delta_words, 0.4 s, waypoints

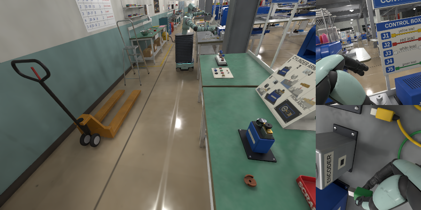R 1124 525 2985, 73 4 69, 8 99 -14, 3, tips 12 28 104, 13 50 105, 5 37 53. L 1149 277 3578, 23 71 -67, -94 34 5, 81, tips 13 10 103, 18 -89 104, 3 -90 105. Base. Camera 600, -7 59 81, 99 11 0

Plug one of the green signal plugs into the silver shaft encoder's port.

R right 20 down 21 near 25 tipaway 8 cw 7 tipleft 6 close 3t502518493i503483493m500500500 L right 0 B500500500
